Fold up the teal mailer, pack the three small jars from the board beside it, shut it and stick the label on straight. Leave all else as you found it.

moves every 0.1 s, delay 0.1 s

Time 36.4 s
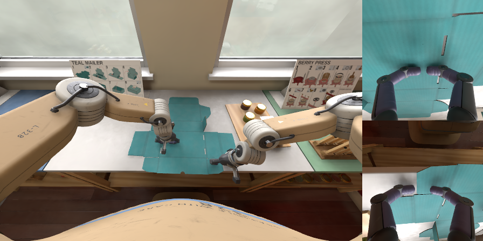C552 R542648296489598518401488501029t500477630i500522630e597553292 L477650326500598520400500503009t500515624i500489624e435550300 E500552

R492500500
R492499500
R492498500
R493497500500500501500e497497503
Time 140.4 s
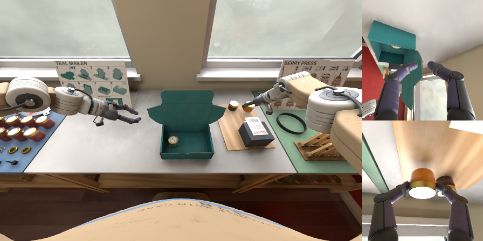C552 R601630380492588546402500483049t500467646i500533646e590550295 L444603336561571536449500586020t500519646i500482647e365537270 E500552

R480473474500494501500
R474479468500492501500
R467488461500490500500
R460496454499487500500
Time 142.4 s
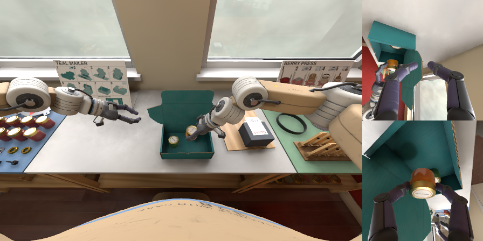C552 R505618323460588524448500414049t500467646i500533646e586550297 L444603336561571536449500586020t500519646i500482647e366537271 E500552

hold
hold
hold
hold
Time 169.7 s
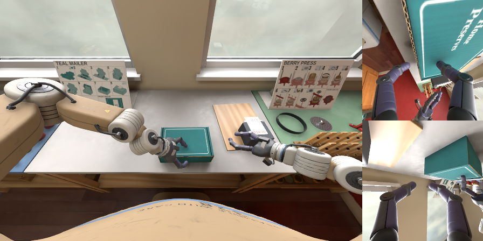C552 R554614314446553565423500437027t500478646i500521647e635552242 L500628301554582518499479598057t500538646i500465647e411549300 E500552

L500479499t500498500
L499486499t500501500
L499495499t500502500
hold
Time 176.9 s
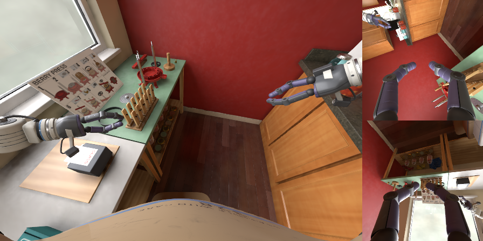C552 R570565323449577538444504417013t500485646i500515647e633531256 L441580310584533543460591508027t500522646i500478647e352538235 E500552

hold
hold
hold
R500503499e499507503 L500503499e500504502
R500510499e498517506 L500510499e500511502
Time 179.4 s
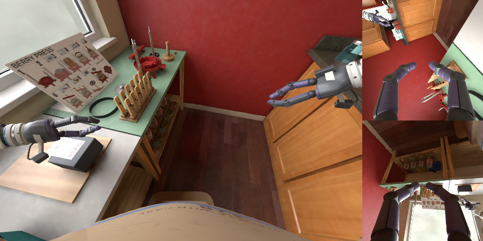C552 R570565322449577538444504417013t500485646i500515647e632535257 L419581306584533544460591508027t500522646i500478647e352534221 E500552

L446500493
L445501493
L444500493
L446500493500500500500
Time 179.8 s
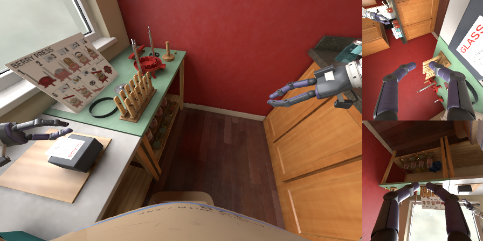C552 R570565322449577538444504417013t500485646i500515647e632535257 L395581304584533544460591508027t500522646i500478647e353532217 E500552

L448501494
L450502495
L455511497
L463522500
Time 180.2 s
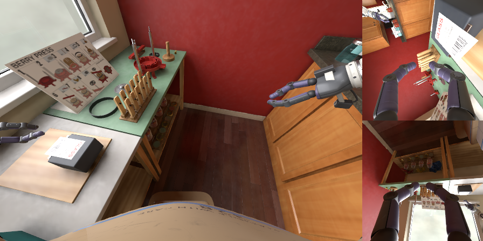C552 R570565322449577538444504417013t500485646i500515647e632535257 L372582301584533544460591508027t500522646i500478647e352532224 E500552

L477522500
L490511498500499500500
L497503498
hold
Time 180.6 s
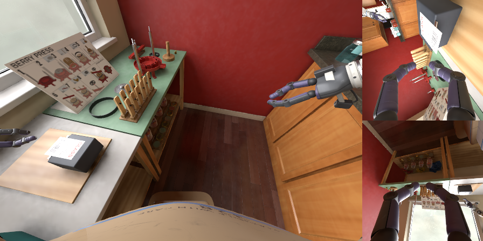C552 R571565321449577538444504417013t500485646i500515647e633535257 L360590301584533544460591507027t500522646i500478647e352537232 E500552

hold
hold
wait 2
L503498499
hold
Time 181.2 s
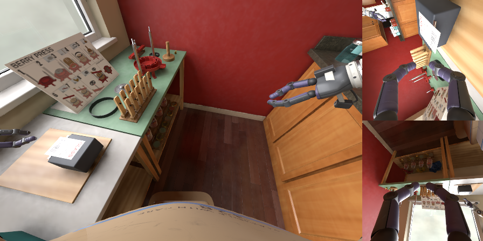C552 R570565322449577538444504417013t500485646i500515647e633535257 L360590301583533544460591507027t500522646i500478647e352537233 E500552

hold
hold
L503517499
L506534498
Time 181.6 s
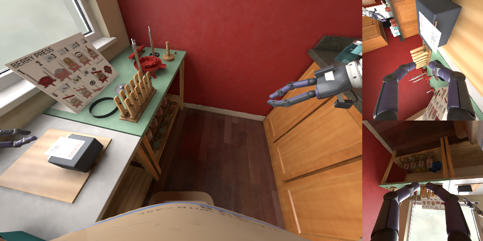C552 R570565322449577538444504417013t500485646i500515647e632535257 L360591301583533545460591507027t500522646i500478647e352537232 E500552

L508534498
L510524497
L512513496
R501499498 L514505496
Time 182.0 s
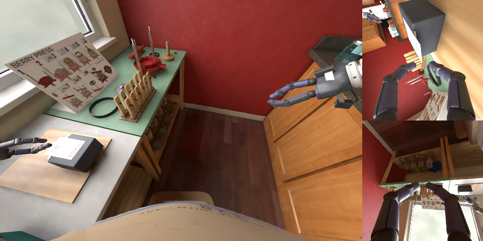C552 R571565321449577538444504417013t500485646i500515647e633535257 L364604301583533545460591507027t500522646i500478647e353545237 E500552

L517500496
L519499496
L515498496
L510498496
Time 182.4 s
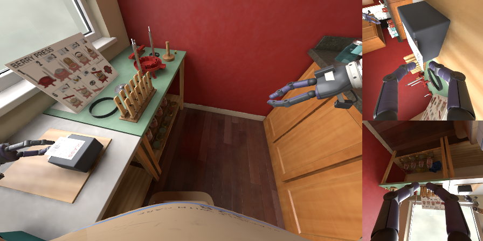C552 R570565321449577538444504417013t500485646i500515647e633535257 L370605300583533545460591507027t500522646i500478647e353547238 E500552

L506498497
L504498497
hold
hold
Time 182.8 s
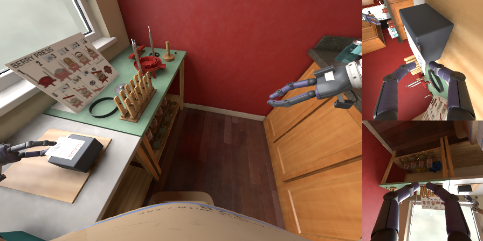C552 R570565321449577538444504417013t500485646i500515647e633535257 L372605299583533545460591507027t500522646i500478647e354549238 E500552

Lt500495500i500506500
hold
Lt500495500i500506500
Lt500495500i500506500
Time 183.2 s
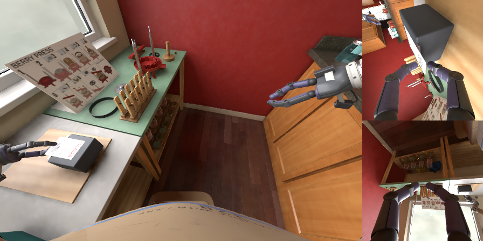C552 R570565321449577538444504417013t500485646i500515647e633535257 L372605299583533545460591507018t500518646i500483647e354549238 E500552

Lt500495500i500506500
Lt500495500i500506500
Lt500495500i500506499
Lt500495500i500506499
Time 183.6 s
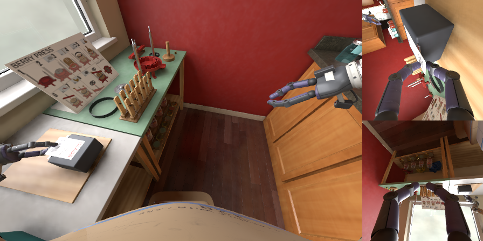C552 R570565321449577538444504417013t500485646i500515647e633535257 L372605299583533545460591507006t500512646i500489647e354549238 E500552

L501498499t500495500i500506500
Lt500495500i500501500
Lt500493496i500511494
Lt500486492i500522487
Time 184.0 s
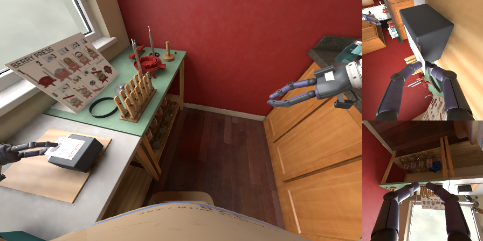C552 R570565321449577538444504417013t500485646i500515647e633535257 L372605299583533545460591507000t500508647i500491647e354549238 E500552

Lt500480487i500533479
hold
hold
Lt500481489
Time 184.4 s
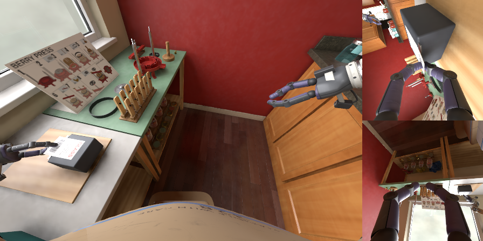C552 R570565321449577538444504417013t500485646i500515647e632535257 L372605299583532545460592507000t500505644i500494646e354549238 E500552

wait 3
L498499499
L496499500
L493497500
L489495501
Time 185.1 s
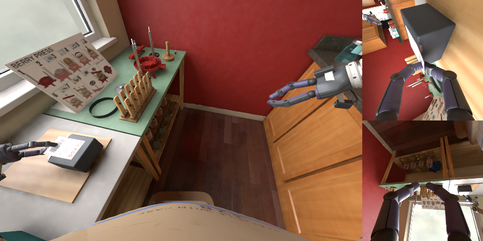C552 R570565321449577538444504417013t500485646i500515647e632535257 L372605300584532544461592507000t500505644i500494646e353548238 E500552

L484493502
L481490502t500488494i500525486
L478482503t500494497i500516492
L480475505t500492497i500518491
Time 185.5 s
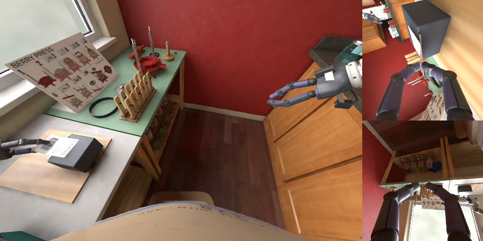C552 R570565321449577538444504417013t500485646i500515647e633535257 L365601300584533544460591507000t500505644i500494646e353544236 E500552

L494470512501498500500t500493497i500516492
L511469520501496500500t500490495i500519490
L518469523501495500500t500493497i500514493
L516476517
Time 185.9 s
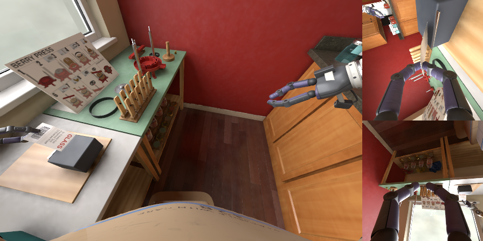C552 R570565321449577538444504417013t500485646i500515647e633535257 L364589307582533547460591506000t500506645i500494646e352538234 E500552

L513482512501497500500e500498492
L511486510501497500500
L511485511501497500500
L511485511500498500500
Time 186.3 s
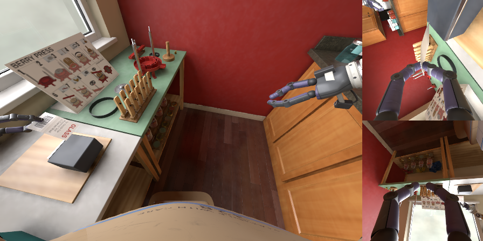C552 R570565321449577538444504417013t500485646i500515647e633535257 L369582313580532550460591505000t500506645i500494646e352536231 E500552

L511486511500498500500
L519482520501496501500
L531477531501493501500
L540477538501491500500t500491495i500517491
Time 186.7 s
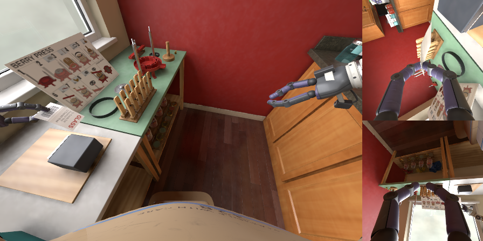C552 R570565321449577538444504417013t500485646i500515647e633535257 L376576321577533554458591503000t500506645i500494646e352536229 E500552

L544481541502489500500t500489494i500520489
L546484542502489500500t500487493i500523487
L548486541502489500500t500485492i500526484
L549489537502489500500t500483490i500529481
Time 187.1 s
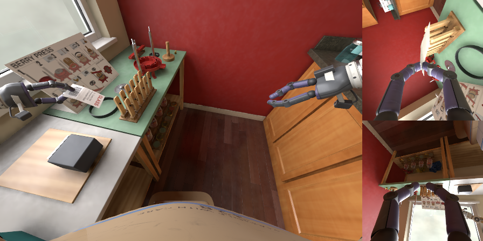C552 R570565321449577538444504417013t500485646i500515647e633535257 L395569340568532565458591499000t500506644i500494646e352536233 E500552

L552491533502489500500t500481489i500531480
L555493529502488500500
L558495526502488501500i500530480e512504543
L561497523501488501500
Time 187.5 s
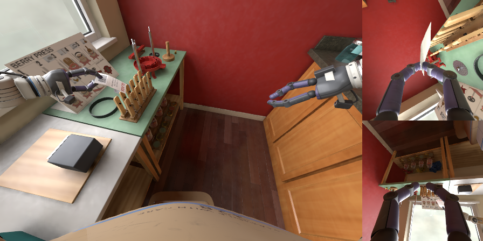C552 R570565321449577538444504417013t500485646i500515647e633535257 L417566354556531577459591494000t500505644i500495646e354539246 E500552

L561498521501488500500
L561499516502489500500
L564500511502489501500
L564501506501489501500e545506555
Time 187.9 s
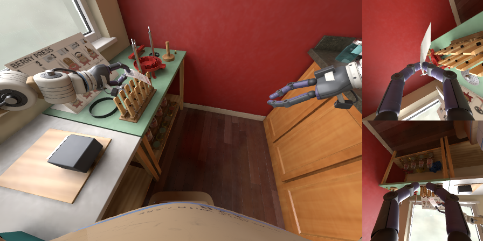C552 R570565321449577538444504417013t500485646i500515647e632535256 L443565363543530585460591489000t500505644i500495646e363541267 E500552

L565502502501490500500e555504552
L565502499501491500500e563505547
L563502499501491500500e567508541
L543500498501493500500
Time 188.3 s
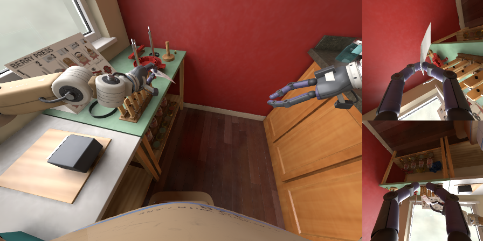C552 R570565321449577538444504417013t500485646i500515647e632535256 L470567365530529591461591484000t500505644i500495646e385543289 E500552

L518499498
Lt500485492i500526484
Lt500491496i500517491
Lt500494497i500514493
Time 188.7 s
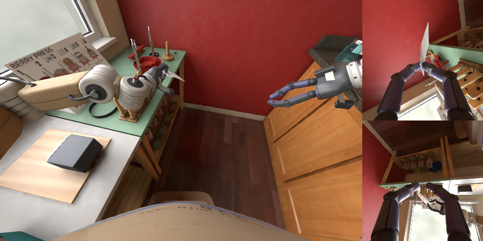C552 R570565321449577538444504417013t500485646i500515647e632535256 L478567365526528592462591483000t500505644i500495646e398546296 E500552

hold
Lt500493497
L498499499
hold
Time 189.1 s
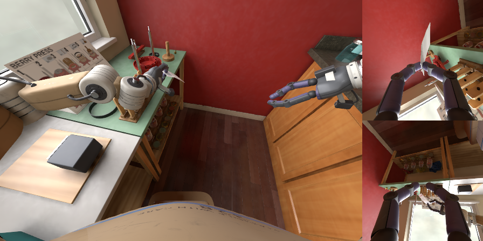C552 R570565321449577538444504417013t500485646i500515647e632535256 L478567365526528592462591483000t500506645i500495646e398546296 E500552

hold
hold
L499487499
L499477499
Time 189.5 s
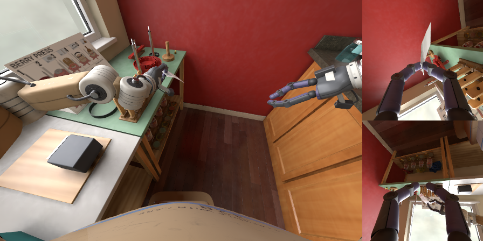C552 R570565321449577538444504417013t500485646i500515647e632535256 L478567365526528592462591483000t500506645i500495646e398546296 E500552

L499474498
L499477498
L499484499
hold
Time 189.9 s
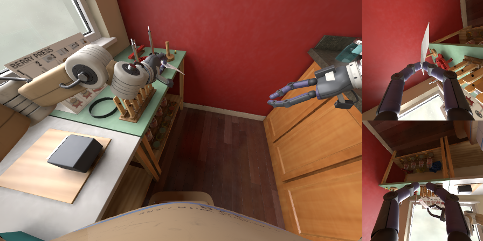C552 R570565321449577538444504417013t500485646i500515647e632535256 L478557365526528592462591483000t500506645i500495646e401547297 E500552

hold
hold
hold
hold
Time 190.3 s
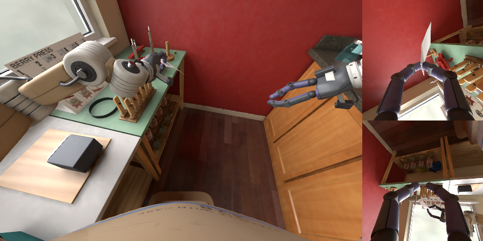C552 R570565321449577538444504417013t500485646i500515647e632535256 L478557365526528592462591483000t500506645i500495646e402547297 E500552

L498498497
hold
hold
hold
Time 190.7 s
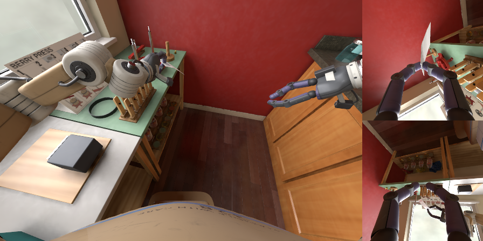C552 R570565321449577538444504417013t500485646i500515647e632535256 L478557364526528592462591483000t500506645i500495646e402547297 E500552

B500500502
B501498509
B502496518
B504495528
B505494537
